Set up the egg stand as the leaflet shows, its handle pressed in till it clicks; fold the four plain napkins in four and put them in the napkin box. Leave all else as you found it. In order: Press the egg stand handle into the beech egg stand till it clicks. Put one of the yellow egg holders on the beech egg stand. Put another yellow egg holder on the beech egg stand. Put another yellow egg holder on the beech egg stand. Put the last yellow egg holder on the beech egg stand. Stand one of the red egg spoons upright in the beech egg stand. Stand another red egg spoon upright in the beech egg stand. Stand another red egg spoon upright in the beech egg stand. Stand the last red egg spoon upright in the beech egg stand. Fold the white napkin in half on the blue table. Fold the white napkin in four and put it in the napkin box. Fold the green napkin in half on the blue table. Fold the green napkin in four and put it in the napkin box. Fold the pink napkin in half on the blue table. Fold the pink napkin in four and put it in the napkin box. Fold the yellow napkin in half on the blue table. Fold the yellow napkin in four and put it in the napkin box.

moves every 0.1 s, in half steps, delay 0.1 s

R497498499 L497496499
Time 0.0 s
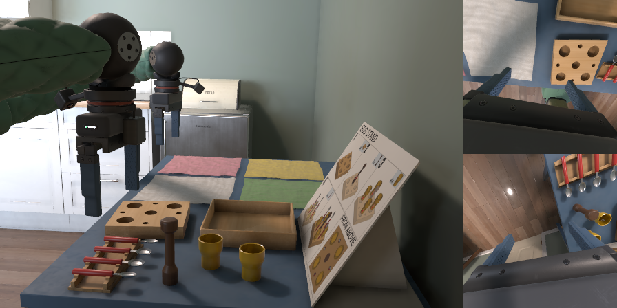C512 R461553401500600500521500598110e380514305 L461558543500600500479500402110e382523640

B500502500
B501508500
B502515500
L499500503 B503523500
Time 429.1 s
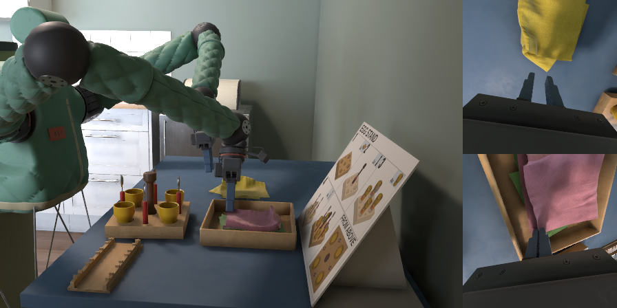C512 R503599517496593463499463407002e421500457 L487589582511599499492500400023e474482698

hold
hold
R498496501500500500511
hold
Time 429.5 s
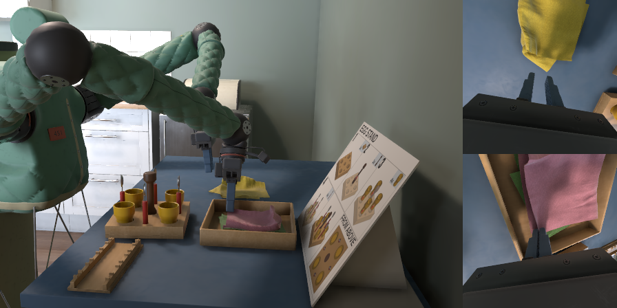C512 R503599517496593463499462407012e421500457 L487589582511599499492500400023e474482698

hold
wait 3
R497496504502500499500
R498498505504500498500
R498498508510500497500
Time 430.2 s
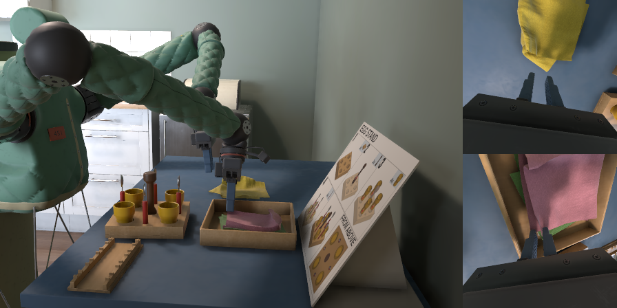C512 R503599518496593463499463407013e420500456 L487589582511599499492500400023e474482698

R500498512514500497500
R500494512517500498500
R501490513518500499500
R499480510515500499500
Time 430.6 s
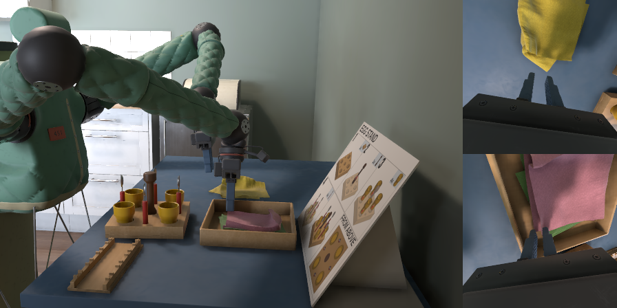C512 R504599520498596473498473404013e417503452 L487589582511599499492500400023e474482698

R502472508515500499500
R501466506515500499500
R501468506512500498500
R504468511511502499500
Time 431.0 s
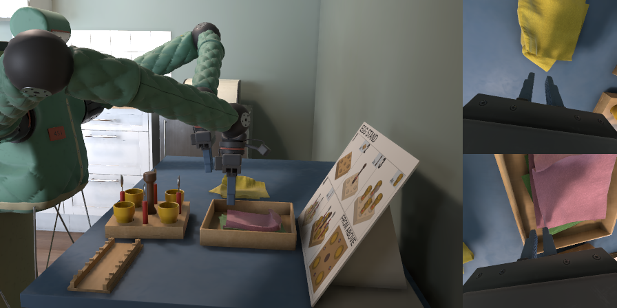C512 R504593521499599485498485401013e413504448 L487589582511599499492500400023e474482698

R509470516509504500500
R509470520506504499500e513496511
R509470520506504499500e513496511
R507472517506504499500e512500509
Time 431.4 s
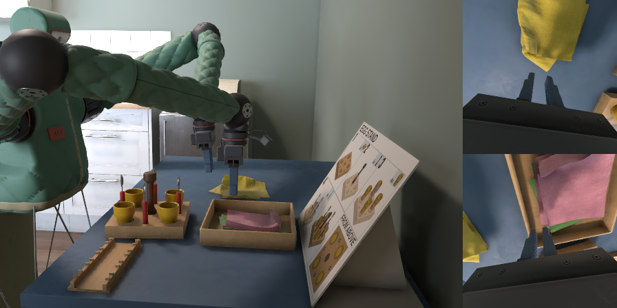C512 R506588524499600490496490401013e413502449 L487589582511599499492500400023e474482698

R508476514506504499500
R504484511504504498500
R502490508502502499500
R500492504
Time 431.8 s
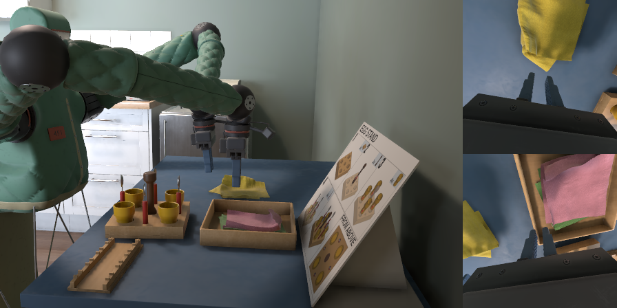C512 R507584526500600494493494400013e413502449 L487589582511599499492500400023e474482698

hold
hold
hold
R500498509500500500503 L502498499
R504500516501502502508 L507500496500500496496
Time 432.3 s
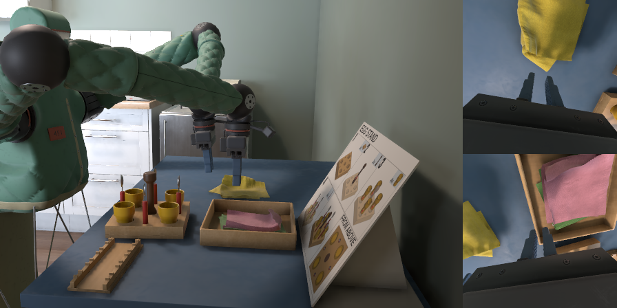C512 R508583527500600494493494400013e414502449 L487589582511599499492500400023e474482698

R510500526 L513502491500502491500
R514502538501502502510 L521502484499502487490
R519504547501502502500 L525504479499502485500
R522506552502502504507 L529506477498502483496
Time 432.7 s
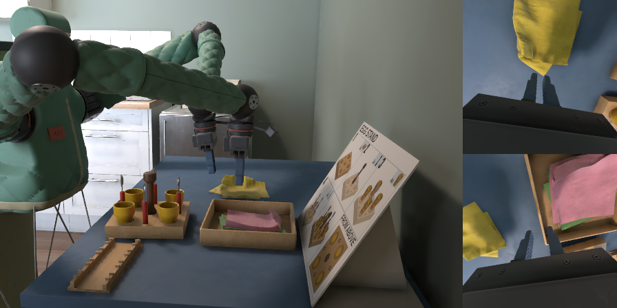C512 R510584533498600495491495400028e420502454 L491590579518598499491500400013e475481693

R523508554502502504500e549510544 L530508476499502482500
R522512552503502501503e547508545 L530508476499502482500
R520518548501502502500 L529510477498502483500
R520524544502502504503 L527512478498500483500e510506460
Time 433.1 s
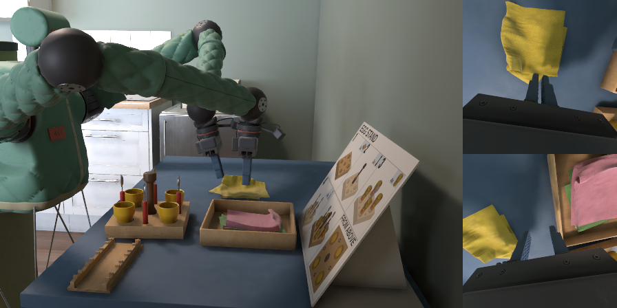C512 R516588545496600497490496401038e428503463 L498593573532595497490500401007e476481686

R520532544 L527514478499500485500e510508460
R518536538501500502500 L525514479498500488493e512514464
R516534533499500503500 L523514483498500488500
R514530529499500503503 L519512485498500488500
